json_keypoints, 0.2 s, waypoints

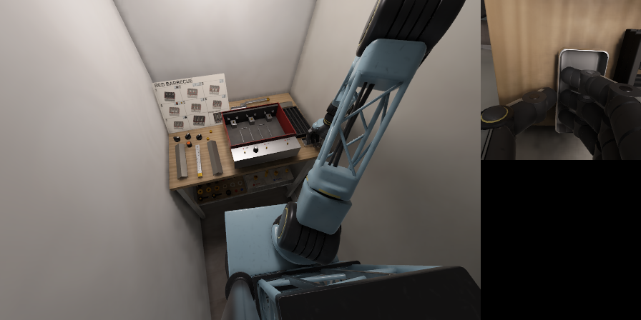R 566 -333 26, 6 1 -100, 99 14 7, 2, tips 0 -17 176, 30 9 178, 0 8 178, -30 8 178. Base. Camera 9 195 795, 53 -7 -84, -13 -99 0
{"arm": {"points": [558.2, -334.4, 146.2, 555.0, -335.0, 25.7, 577.0, -331.9, 27.2], "thumb": [0.0, -17.1, 175.7], "index": [30.3, 8.5, 177.6], "middle": [0.0, 8.4, 177.6], "ring": [-30.3, 8.0, 177.6]}, "base": [0.0, 0.0, 0.000]}

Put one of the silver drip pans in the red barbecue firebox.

{"arm": {"points": [558.1, -334.2, 144.5, 555.6, -334.6, 24.1, 575.4, -331.8, 25.4], "thumb": [0.0, 4.9, 165.7], "index": [30.3, -0.5, 173.6], "middle": [0.0, -0.6, 173.6], "ring": [-30.3, -1.0, 173.6]}, "base": [0.2, 0.0, 0.000]}
